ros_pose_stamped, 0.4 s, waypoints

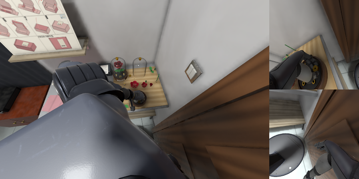R 152 -163 807, -43 0 -90, 89 15 -42, 96, tips 15 -12 123, 21 106 124, 4 106 125, -13 107 122, -28 104 102. L 295 243 857, 0 1 -100, -95 30 0, 15, tips 14 -31 124, 24 -61 125, 6 -60 125, -10 -40 61, -21 -39 55. Base. Head 51 60. Camera 91 52 1537, 31 38 -87, 77 -63 0
right_pose: {position: {x: 0.1524, y: -0.1634, z: 0.8070}, orientation: {x: -0.637, y: -0.738, z: 0.143, w: 0.168}}
right_gripper: {position: 0.0960}
right_thumb: {thumb_x: 0.0149, thumb_y: -0.0120, thumb_z: 0.1231}
right_index: {index_x: 0.0211, index_y: 0.1057, index_z: 0.1242}
right_middle: {middle_x: 0.0039, middle_y: 0.1063, middle_z: 0.1253}
right_ring: {ring_x: -0.0126, ring_y: 0.1067, ring_z: 0.1216}
right_little: {little_x: -0.0282, little_y: 0.1044, little_z: 0.1022}
left_pose: {position: {x: 0.2951, y: 0.2426, z: 0.8568}, orientation: {x: -0.592, y: 0.806, z: 0.003, w: 0.005}}
left_gripper: {position: 0.0146}
left_thumb: {thumb_x: 0.0142, thumb_y: -0.0308, thumb_z: 0.1239}
left_index: {index_x: 0.0237, index_y: -0.0610, index_z: 0.1252}
left_middle: {middle_x: 0.0056, middle_y: -0.0598, middle_z: 0.1246}
left_ring: {ring_x: -0.0096, ring_y: -0.0398, ring_z: 0.0609}
left_little: {little_x: -0.0206, little_y: -0.0392, little_z: 0.0552}
base: {forward: 0.0000, left: 0.0000, turn_left: 0.000}
head: {pan: 0.885, tilt: 1.051}

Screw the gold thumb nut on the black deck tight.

right_pose: {position: {x: 0.1528, y: -0.1637, z: 0.8068}, orientation: {x: -0.637, y: -0.738, z: 0.143, w: 0.168}}
left_pose: {position: {x: 0.2936, y: 0.2424, z: 0.8568}, orientation: {x: -0.333, y: 0.943, z: 0.005, w: 0.000}}
left_gripper: {position: 0.0000}
left_thumb: {thumb_x: 0.0165, thumb_y: -0.0415, thumb_z: 0.1204}
left_index: {index_x: 0.0229, index_y: -0.0555, index_z: 0.1236}
left_middle: {middle_x: 0.0057, middle_y: -0.0562, middle_z: 0.1229}
left_ring: {ring_x: -0.0096, ring_y: -0.0408, ring_z: 0.0572}
left_little: {little_x: -0.0209, little_y: -0.0401, little_z: 0.0525}
base: {forward: -0.0001, left: 0.0000, turn_left: 0.000}
head: {pan: 0.883, tilt: 1.050}
